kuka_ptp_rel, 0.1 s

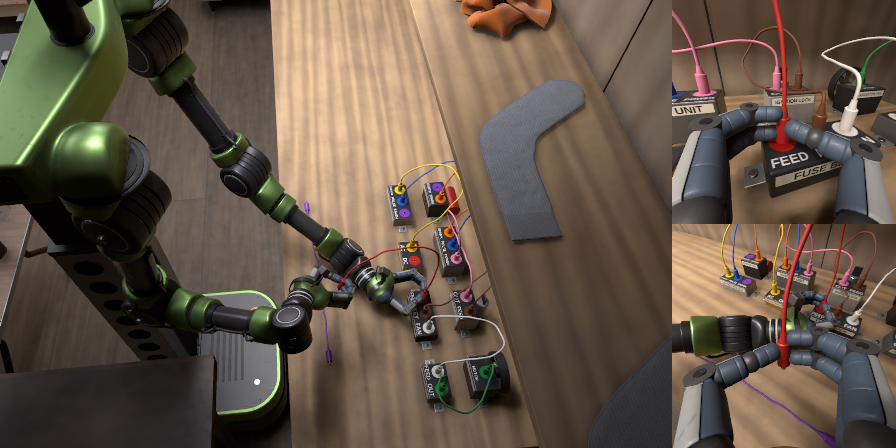R joints 23 -16 124 68 -106 31, 451 -165 159, 74 45 -50, 55 -83 6, 5, tips 0 -12 126, 12 10 130, -12 11 130. L joints -33 23 39 133 -35 -53, 660 -169 57, 95 -31 2, -31 -95 -6, 3, tips 0 9 125, 12 -10 130, -12 -12 131. Torso joints 674. Base. Camera 373 -770 1284, 5 57 -82, 100 -10 0

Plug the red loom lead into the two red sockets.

R: PTP_REL {A1 0.01, A2 -0.07, A3 0.10, A4 0.00, A5 -0.01, A6 0.00}
R: GRIP(0.0)
L: PTP_REL {A1 0.06, A2 -0.28, A3 2.26, A4 -1.40, A5 0.61, A6 1.45}
L: GRIP(0.0)
